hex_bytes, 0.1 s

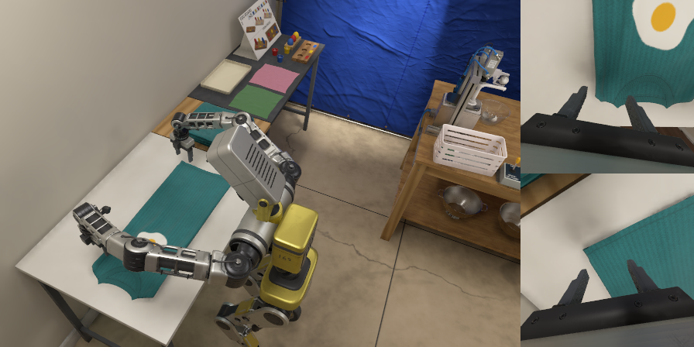R -307 1281 1306, 0 100 0, 80 0 -59, 70. L -554 1281 799, 0 100 0, 80 0 -59, 69. Base. Camera 1385, 3 73 68, 100 -4 0

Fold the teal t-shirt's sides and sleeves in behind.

7F18138038118028185DF81A8047F780180081A5EE800800800
